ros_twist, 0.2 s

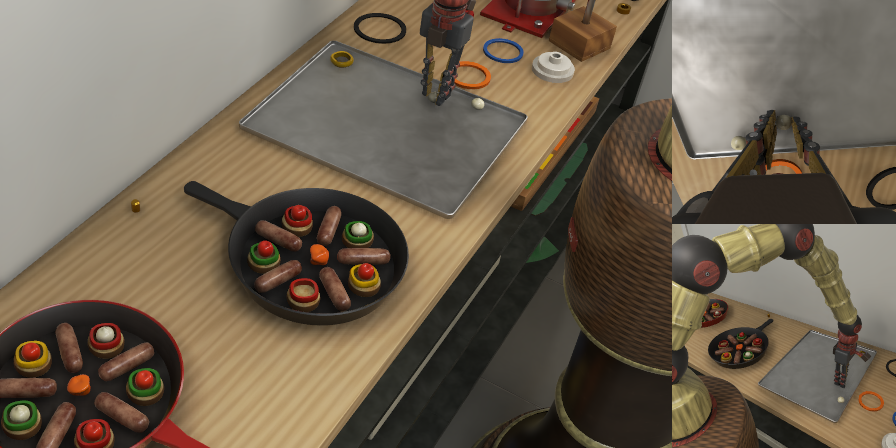R 417 -461 35, 0 1 -100, 87 -50 -1, 26. Base. Camera 621 1237 1226, -1 -73 -68, -100 -5 7

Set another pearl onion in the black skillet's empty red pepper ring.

twist: {linear: {x: 0.000, y: 0.001, z: 0.012}, angular: {x: 0.00, y: 0.00, z: 0.00}}
gripper: {position: 0.022}
cmd_vel: {linear: {x: 0.000, y: 0.000}, angular: {z: 0.00}}
